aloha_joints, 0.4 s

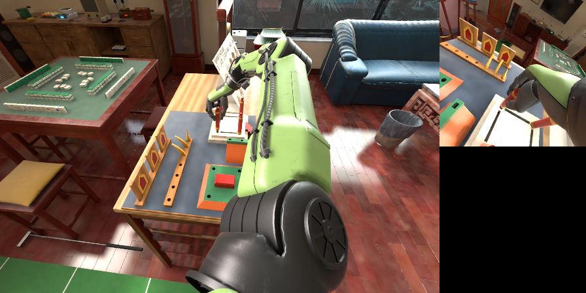R joints -53 106 46 65 91, 388 -624 129, -7 12 -99, 91 42 -1, 12, tips 15 32 125, 24 58 126, 7 60 126, -10 41 60. Torso joints 688. Base. Head -62 46. Camera 72 -71 607, 34 -61 -72, -88 -48 -1
[-0.919, 1.858, 0.810, 1.128, 1.595, 0.12, 0.015, 0.032, 0.125, 0.024, 0.058, 0.126, 0.007, 0.060, 0.126, -0.010, 0.041, 0.060, 0.688, 0.000, 0.000, 0.000, -1.074, 0.804]

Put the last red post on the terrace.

[-0.937, 1.867, 0.824, 1.100, 1.613, 0.00, 0.016, 0.039, 0.123, 0.023, 0.054, 0.125, 0.007, 0.057, 0.125, -0.010, 0.041, 0.060, 0.687, 0.000, 0.000, 0.000, -1.073, 0.804]
